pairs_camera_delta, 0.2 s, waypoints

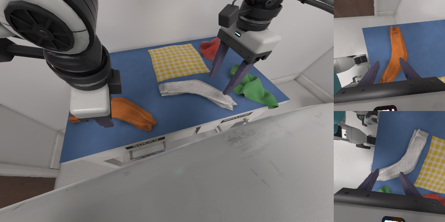R 182 -99 387, 0 53 85, -34 -80 50, 75. L -170 -2 326, -29 34 89, -20 -93 29, 73. Base. Head -19 58. Camera 1138, 0 -53 -85

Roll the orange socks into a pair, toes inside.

R: position x=+8 y=-1 z=+1 rotation rx=+0.0 ry=+3.4 rz=+5.5 grip=+3 | L: position x=+15 y=+3 z=+2 rotation rx=-1.5 ry=+1.1 rz=+6.4 grip=+3 | base forward=+0 left=+0 turn_left=+0.0
